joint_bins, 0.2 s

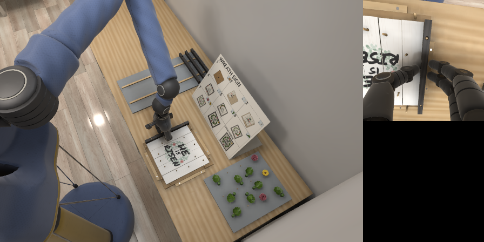R joints 96 26 137 131 49 -25 102, 260 -564 38, 4 3 -100, 92 39 5, 18, tips 0 -21 176, 15 20 178, -15 20 178. Torso joints 848. Base. Camera -342 -615 1187, 50 -3 -87, -9 -100 -2

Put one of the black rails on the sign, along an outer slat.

136 126 120 134 131 133 123 31 128 128 128 128 128 128 128 128 128 128 128 128 128
